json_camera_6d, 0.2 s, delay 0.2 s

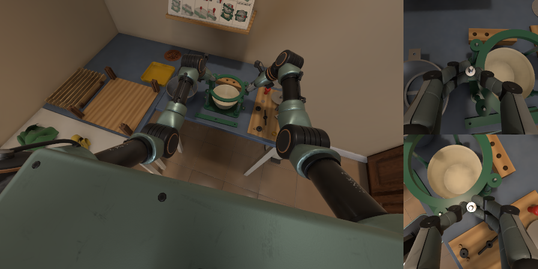R 236 -229 770, -32 12 94, 76 -56 33, 4, tips 0 -11 145, 12 9 146, -12 11 146. L 33 -296 804, 29 -13 95, 89 41 -22, 5, tips 0 12 145, 12 -8 147, -12 -11 146. Base. Head 13 63. Camera 746, 0 -45 -89
{"right": {"position": [0.236, -0.229, 0.770], "rotation": [-0.566, -0.819, -0.093, 0.758, -0.562, 0.330], "gripper": 0.004, "thumb": [0.000, -0.011, 0.145], "index": [0.012, 0.009, 0.146], "middle": [-0.012, 0.011, 0.146]}, "left": {"position": [0.033, -0.296, 0.804], "rotation": [0.359, -0.903, -0.235, 0.887, 0.409, -0.215], "gripper": 0.005, "thumb": [0.000, 0.012, 0.145], "index": [0.012, -0.008, 0.147], "middle": [-0.012, -0.011, 0.146]}, "base": [0.000, 0.000, 0.000], "head": [0.228, 1.098]}

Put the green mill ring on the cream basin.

{"right": {"position": [0.236, -0.228, 0.770], "rotation": [-0.566, -0.819, -0.093, 0.758, -0.561, 0.333], "gripper": 0.011, "thumb": [0.000, -0.015, 0.145], "index": [0.012, 0.014, 0.146], "middle": [-0.012, 0.015, 0.146]}, "left": {"position": [0.034, -0.296, 0.804], "rotation": [0.358, -0.904, -0.235, 0.887, 0.408, -0.217], "gripper": 0.012, "thumb": [0.000, 0.017, 0.145], "index": [0.012, -0.013, 0.147], "middle": [-0.012, -0.015, 0.147]}, "base": [0.000, 0.000, 0.000], "head": [0.228, 1.098]}
